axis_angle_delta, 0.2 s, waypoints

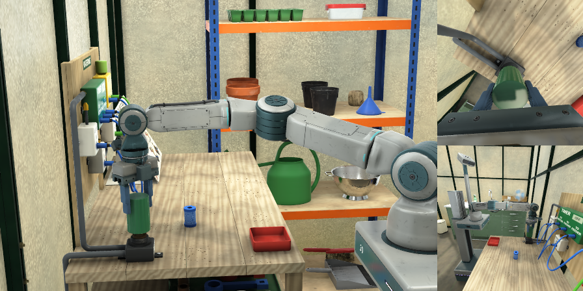R 702 -241 142, 0 -1 -100, -76 -65 1, 57. Base. Camera 578 1206 650, -6 -97 -24, -100 6 -2

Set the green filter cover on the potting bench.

position: -0.1 0.1 3.9; rotation: -0.01 0.01 1.00 1.8; gripper: 4.7
base: 0.0 0.0 0.0
